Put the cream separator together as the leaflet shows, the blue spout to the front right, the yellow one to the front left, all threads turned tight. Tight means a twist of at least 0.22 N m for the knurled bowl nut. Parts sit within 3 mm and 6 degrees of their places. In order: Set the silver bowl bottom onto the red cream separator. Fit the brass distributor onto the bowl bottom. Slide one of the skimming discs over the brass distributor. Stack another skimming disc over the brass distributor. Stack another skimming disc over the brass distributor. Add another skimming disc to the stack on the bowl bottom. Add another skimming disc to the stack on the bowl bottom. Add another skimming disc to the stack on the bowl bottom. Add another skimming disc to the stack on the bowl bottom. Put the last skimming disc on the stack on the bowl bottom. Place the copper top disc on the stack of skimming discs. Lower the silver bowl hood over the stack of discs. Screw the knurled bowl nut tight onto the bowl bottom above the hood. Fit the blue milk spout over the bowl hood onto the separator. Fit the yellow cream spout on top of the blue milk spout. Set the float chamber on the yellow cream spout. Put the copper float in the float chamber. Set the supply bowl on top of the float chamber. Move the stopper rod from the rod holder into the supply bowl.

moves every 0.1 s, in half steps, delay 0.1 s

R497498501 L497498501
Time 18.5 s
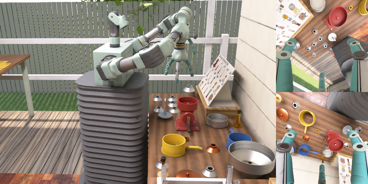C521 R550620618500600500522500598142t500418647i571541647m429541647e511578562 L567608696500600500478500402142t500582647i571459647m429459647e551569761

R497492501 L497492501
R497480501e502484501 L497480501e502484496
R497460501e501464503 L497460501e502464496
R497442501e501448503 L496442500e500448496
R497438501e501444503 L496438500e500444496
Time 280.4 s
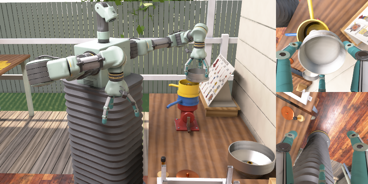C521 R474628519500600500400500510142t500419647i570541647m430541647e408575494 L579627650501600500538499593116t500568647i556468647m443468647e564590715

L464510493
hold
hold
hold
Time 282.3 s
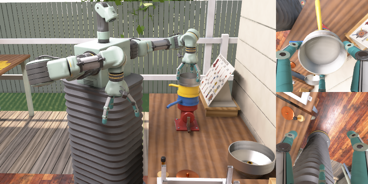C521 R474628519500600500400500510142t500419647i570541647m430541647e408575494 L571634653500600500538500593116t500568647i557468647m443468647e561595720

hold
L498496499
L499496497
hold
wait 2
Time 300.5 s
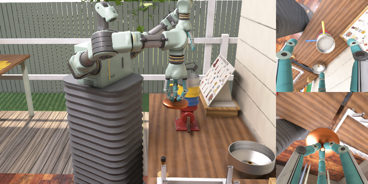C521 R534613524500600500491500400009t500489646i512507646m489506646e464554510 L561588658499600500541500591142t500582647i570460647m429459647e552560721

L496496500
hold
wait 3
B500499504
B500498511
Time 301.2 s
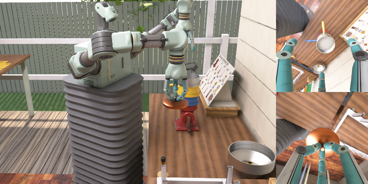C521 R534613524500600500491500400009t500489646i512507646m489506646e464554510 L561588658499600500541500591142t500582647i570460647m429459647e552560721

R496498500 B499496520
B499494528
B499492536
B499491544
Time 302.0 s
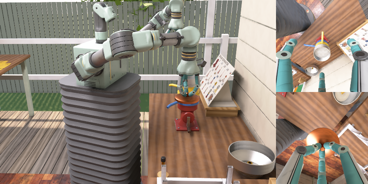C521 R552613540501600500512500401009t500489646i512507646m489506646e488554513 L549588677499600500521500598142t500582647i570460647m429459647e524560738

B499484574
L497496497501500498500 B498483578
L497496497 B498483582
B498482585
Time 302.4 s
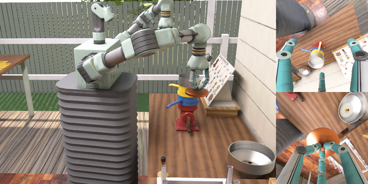C521 R566613560500600500533500406009t500489646i512507646m489506646e510554520 L533588693500600500499500600142t500582647i570460647m429459647e495559747

B498482586
B498482587
B499482587
B499481587
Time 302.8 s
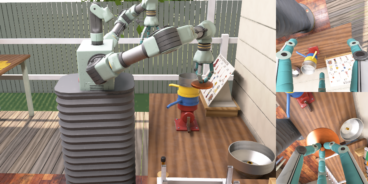C521 R575613586501600500556500417009t500489646i512507646m489506646e532554533 L511588707500600500474500597142t500582647i570460647m429459647e460559750

B498482585
B498483583
B498484579
Rt500509495i486494492 B498484576
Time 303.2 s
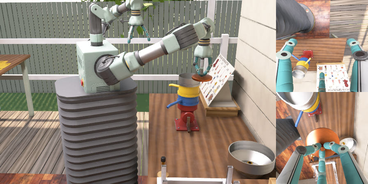C521 R579613613500600500574500433009t500489646i512507646m489506646e549554551 L487588715500600500451500587142t500582647i570460647m429459647e428559744

B498485571
B498486566
B499487560
B499488554
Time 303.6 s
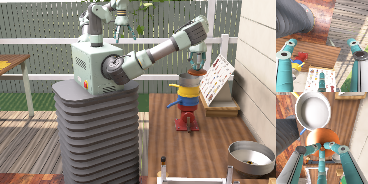C521 R576613635500600500586500449009t500489646i512507646m489506646e560554568 L466588716500600500435500576142t500582647i570460647m429459647e403559734

B499490547
B499492539
B499494531
B499495523
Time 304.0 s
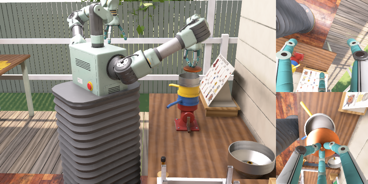C521 R573613649500600500592500461009t500489646i512507646m489506646e565554580 L453588715500600500426500567142t500582647i570460647m429459647e390559726

B499497515
B500499507
hold
hold
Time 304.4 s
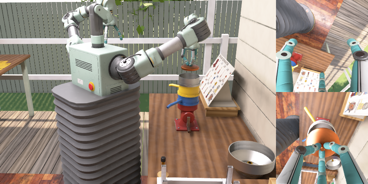C521 R571613653500600500593500464009t500489646i512507646m489506646e565554582 L449588715500600500423500564142t500582647i570460647m429459647e386559723

hold
hold
hold
R497472488
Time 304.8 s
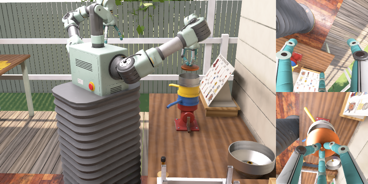C521 R571613653500600500593500464009t500489646i512507646m489506646e565554582 L449588715500600500423500564142t500582647i570460647m429459647e386559723

R492450477
R485436452
R480444439
R491474470
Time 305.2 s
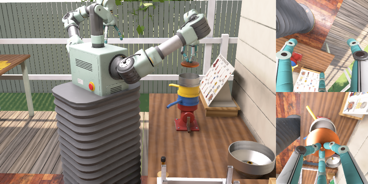C521 R569605648501600501593500464009t500489646i512507646m489506646e564549576 L449588715500600500423500564142t500582647i570460647m429459647e386559723

R506510518
R515558546
R515590546497500501500m514493492
R508596527
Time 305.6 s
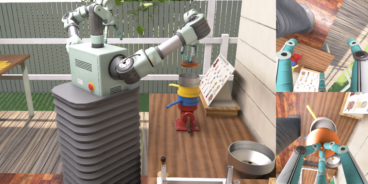C521 R571611652500600500593500464009t500489646i512507646m489506646e565553581 L449588715500600500423500564142t500582647i570460647m429459647e386559724

R502578510
R499546497
hold
hold
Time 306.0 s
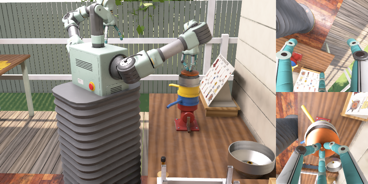C521 R571622653500600500593500464009t500489646i512507646m489506646e568559583 L449588715500600500423500564142t500582647i570460647m429459647e386559723

hold
hold
hold
hold
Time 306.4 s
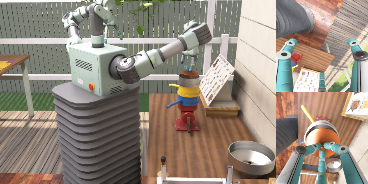C521 R571622653500600500593500464009t500489646i512507646m489506646e568559583 L449588715500600500423500564142t500582647i570460647m429459647e386559723

R496502498
R496508500
R496518500
R498528499
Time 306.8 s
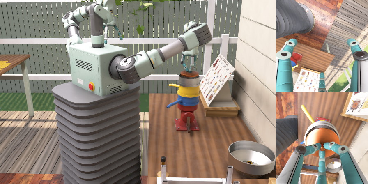C521 R571624654500600500593500464009t500489646i512507646m489506646e568560583 L449588715500600500423500564142t500582647i570460647m429459647e386559723

R499538497
R499542497
R499540497
R499532497
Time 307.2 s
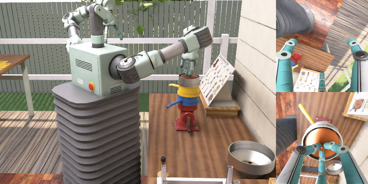C521 R571630654500600500593500464009t500489646i512507646m489506646e569564584 L449588715500600500423500564142t500582647i570460647m429459647e386559723

R498520495502500501500
hold
R499500497
hold
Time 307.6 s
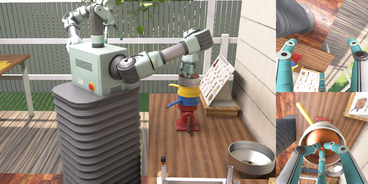C521 R571633654500600500593500464009t500489646i512507646m489506646e570565583 L449588715500600500423500564142t500582647i570460647m429459647e386559723

hold
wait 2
R499502497t500507497i490495495m510495495
R500506496t500502499i496498498m504498498
R500506496t500499500i501500500m499500500
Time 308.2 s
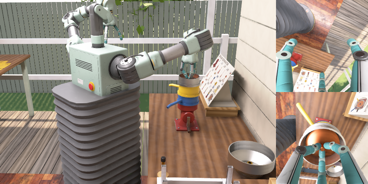C521 R571634654500600500593500464009t500489646i512507646m489506647e570566583 L449588715500600500423500564142t500582647i570460647m429459647e386559723

Rt500498500i502501500m498501500
Rt500497500i502502500m497502500
R499496497t500496500i503502500m496502500
R500476496500502500500t500485500i511507500m488507500
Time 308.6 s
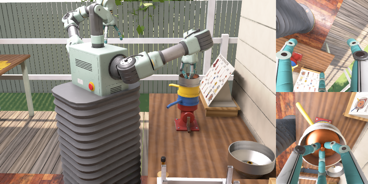C521 R571634654500600500593500464014t500486646i514508646m487507646e570566583 L449588715500600500423500564142t500582647i570460647m429459647e386559723

R502454490500504500500t500476500i519511500m480512500
R515444465500510500500t500484500i513507500m486509500
R529450436500516500500t500493500i506504500m492505500
R545468404500524500500m499501500
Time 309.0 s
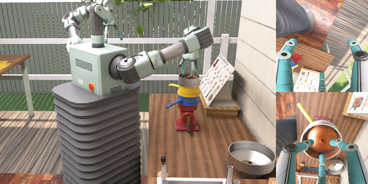C521 R573627650500600500592500460052t500466646i529517646m471517646e570562579 L449588715500600500423500564142t500582647i570460647m429459647e386559723

R558482385500528500500
R562496374500530500500
R564502371500530500500
R563504373500528500500
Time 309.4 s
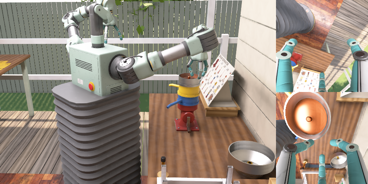C521 R583625630500600501583500445051t500467647i529517646m471517646e571563560 L449588715500600500423500564142t500582647i570460647m429459647e386559723

R560506374500528500500
R562508374498528499500
R560512374498530499500
R562516374498530499500
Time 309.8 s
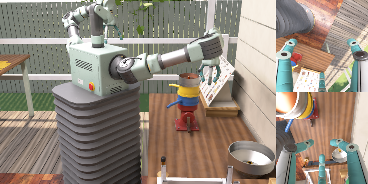C521 R594627609500600500573500432051t500467647i529517646m471517646e570567541 L449588715500600500423500564142t500582647i570460647m429459647e386559724

R562518376500530500500
R562522376500530500500
R559526377500530500500
R559532377498530499500
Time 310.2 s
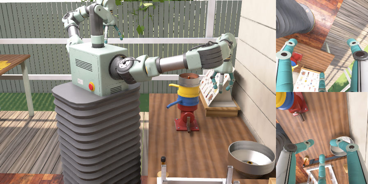C521 R605631588500600501560501420051t500467647i529517646m471517646e567573527 L449588715500600500423500564142t500582647i570460647m429459647e386559724

R557536381498530499500e487550449
R557544383498528499500e488552456
R556550385500530500500
R554560388500530500500
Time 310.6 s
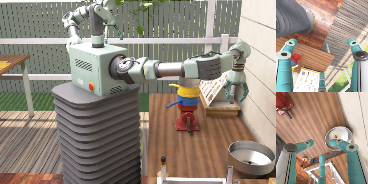C521 R615638567500600501545501411051t500467647i529517646m471517646e564582518 L449588715500600500423500564142t500582647i570460647m429459647e386559724

R553568392498530499500
R547580400498528499500
R543590410498528499500
R537602422501530498500
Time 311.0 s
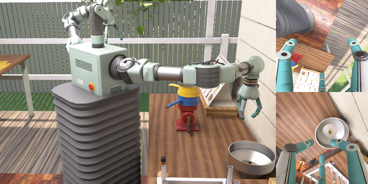C521 R624652550499600500529501404051t500467647i529517646m471517646e563588515 L449588715500600500423500564142t500582647i570460647m429459647e386559724

R530612435499530497500
R521620450499530497500
R515622465498528499500
R508606482500522500500
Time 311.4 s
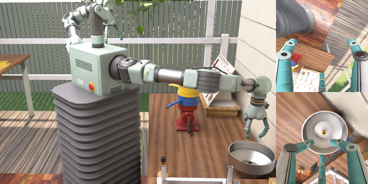C521 R628672540499600500512500401051t500467647i529517646m471517646e565594517 L449588715500600500423500564142t500582647i570460647m429459647e386559724

R501582492501514498500
R499546497
R496520498
hold
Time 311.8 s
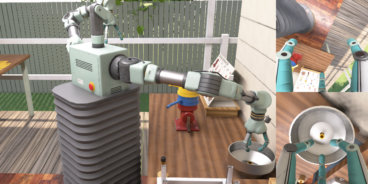C521 R629684539500600500505500400051t500467647i529517646m471517646e566598520 L449588715500600500423500564142t500582647i570460647m429459647e386559724

hold
R497496501500500500500
hold
hold
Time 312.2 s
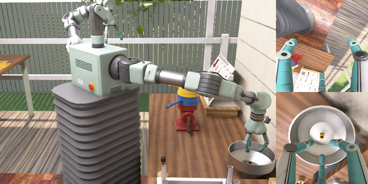C521 R629684539500600500505500400051t500467647i529517646m471517646e566598520 L449588715500600500423500564142t500582647i570460647m429459647e386559724

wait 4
R495494502
hold
hold
hold
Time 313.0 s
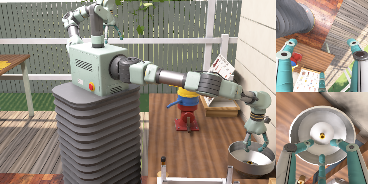C521 R629684540500600500505500400051t500467647i529517646m471517646e566598520 L449588715500600500423500564142t500582647i570460647m429459647e386559724

R497522501t500503500i498498500m502498500
R497548503t500505500i496498500m504497500
R497584501i496498500
R497602501t500505500i496498500m504498500
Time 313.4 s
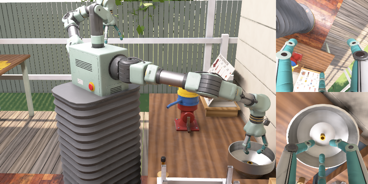C521 R629690540500600500505500400043t500471646i526515646m474515646e567601522 L449588715500600500423500564142t500582647i570460647m429459647e386559724

R496598498t500505500i496498500m504498500
R496578498t500505500i497498500m504498500
R496544498t500505500i497497500m504498500
Rt500505500i497498500m504498500
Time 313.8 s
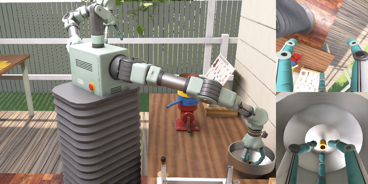C521 R629705540499600500505500400033t500477646i522513646m478513646e569610528 L449588715500600500423500564142t500582647i570460647m429459647e386559724

R497502501t500505500i496498500m504498500
Rt500505500i496498500m504498500
Rt500505500i496498500m504498500
Rt500505500i496498500m504498500
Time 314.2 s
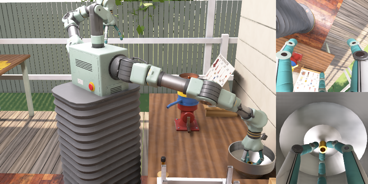C521 R629706540500600500505500400023t500483647i518511646m483510646e569610529 L449588715500600500423500564142t500582647i570460647m429459647e386559724

Rt500505500i496498500m504497500
Rt500499500i501500500m504497500
R496496498t500507497i492495496m508495496
Rt500513493i483490490m516491490
Rt500515493i482490490m516491490
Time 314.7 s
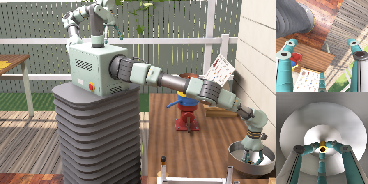C521 R628706540500600500505500400018t500485647i516509646m486508646e569610529 L449588715500600500423500564142t500582647i570460647m429459647e386559724

hold
R497484501t500513493
R497466501
R497434503t500513493i482489490m516491490e496458479
R496400505t500515492i480488488m518490489e492436468
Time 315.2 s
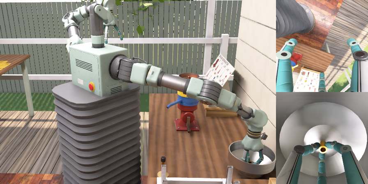C521 R629704540500600500505500400017t500486646i516510646m486508646e569607527 L449588715500600500423500564142t500582647i570460647m429459647e386559724

R492372509t500517491i478486486m520489487e486430457
R487358514t500518490i477486485m522488486
R483354523
R480356531
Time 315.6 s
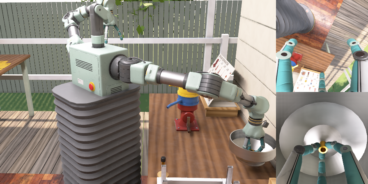C521 R628684541500600500505500400016t500486646i516510646m486508646e565596518 L449588715500600500423500564142t500582647i570460647m429459647e386559724

R477358543
R474362552
R467368562
R461376570
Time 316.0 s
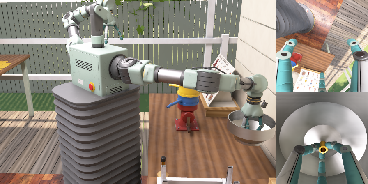C521 R624661548500600500505500400016t500486646i516510646m486508646e563590514 L449588714500600500423500564142t500582647i570460647m429459647e386559724

R457384581
R453392589
R448400595t500517490i477485485m522489486e517452538
R445408603e516448544
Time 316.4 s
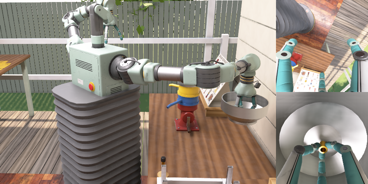C521 R617642562500600500505500400016t500486646i516510646m486508646e564584517 L449588715500600500423500564142t500582647i570460647m429459647e386559724

R441418607
R439428613
R437436617
R436444619
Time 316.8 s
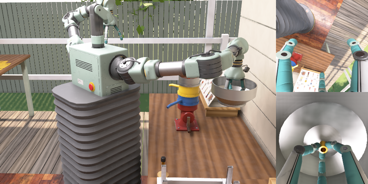C521 R608629581500600500505500400016t500486646i516509646m487508646e567576525 L449588715500600500423500564142t500582647i570460647m429459647e387559723

R436452620
R435456622
R434462624
R432468623
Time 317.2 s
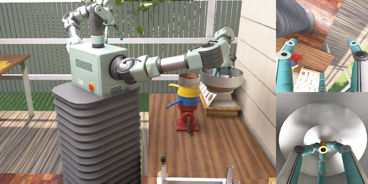C521 R598622601500600500505500400016t500486646i516509646m487508646e570570539 L449588715500600500423500564142t500582647i570460647m429459647e386559723

R431474625
R431478625
R433482626
R433486626
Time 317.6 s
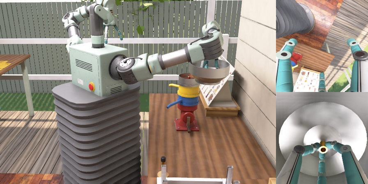C521 R587618623500600500505500400016t500486646i516509646m487508646e572565557 L449588715500600500423500564142t500582647i570460647m429459647e386559723

R434490624
R435494622
R440500609
R452512586
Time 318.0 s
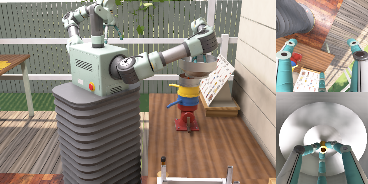C521 R576617645500600500505500400016t500486646i516509646m487508646e571564576 L449588715500600500423500564142t500582647i570460647m429459647e386559723

R470514555
R485510524
hold
hold
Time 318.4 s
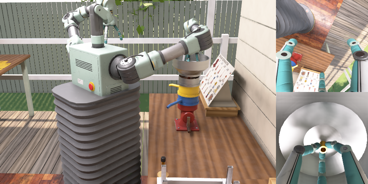C521 R571620655500600500505500400016t500486646i516509646m487508646e570565584 L449588715500600500423500564142t500582647i570460647m429459647e386559723

hold
R499496497
hold
Rt501517491m522490486
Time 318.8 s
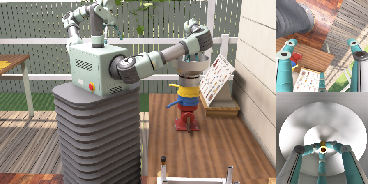C521 R571620654500600500505500400016t500486646i516509646m487508646e570565583 L449588715500600500423500564142t500582647i570460647m429459647e386559723

hold
hold
hold
hold
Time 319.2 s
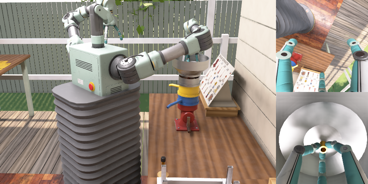C521 R571620654500600500505500400016t500487646i517509646m487509646e570565584 L449588715500600500423500564142t500582647i570460647m429459647e386559723

R500496496
R501496494
hold
hold
Rt501516491i476486484
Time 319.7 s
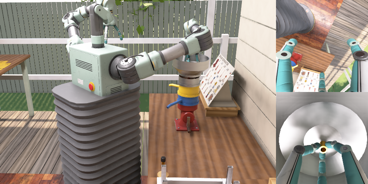C521 R571620654500600500505500400016t500486646i516509646m487509646e570565583 L449588715500600500423500564142t500582647i570460647m429459647e386559723

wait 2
R499500497t501516491m521489486
R496506498t501516491
R496512498t501516491
R496514500t501516491
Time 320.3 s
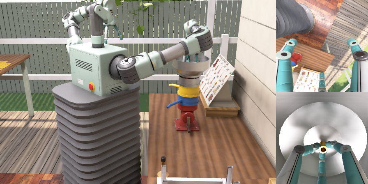C521 R571621654500600500505500400016t500486646i516509646m487509646e570566583 L449588715500600500423500564142t500582647i570460647m429459647e386559723

R498514499t501516491i475486484
R499514497t501516491
R499510497t501516491
Rt501516491
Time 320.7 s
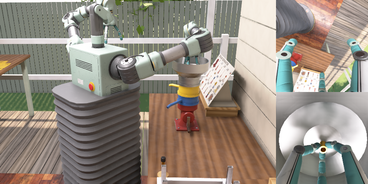C521 R571624654500600500505500400016t500486646i516509646m487508646e571568583 L449588715500600500423500564142t500582647i570460647m429459647e386559723

Rt501516491
Rt501516491
Rt501516491
Rt501516491
R497498497t501508496i487493493m511494494
R499502497t500499500i499500500m501500500
R499504497t500499500i501501500m499501500
